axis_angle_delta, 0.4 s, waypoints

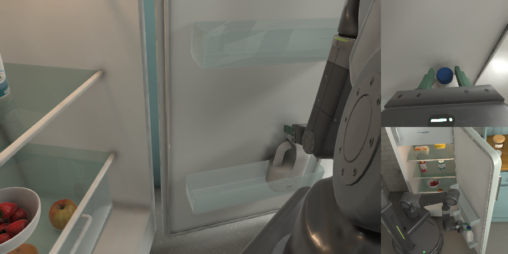R 309 -474 68, 70 -57 -43, -63 -77 0, 51. Camera 92 201 469, 58 -61 -54, -71 -70 3

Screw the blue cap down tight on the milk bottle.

position: -0.1 0.2 0.2; rotation: 0.00 -0.02 1.00 34.5
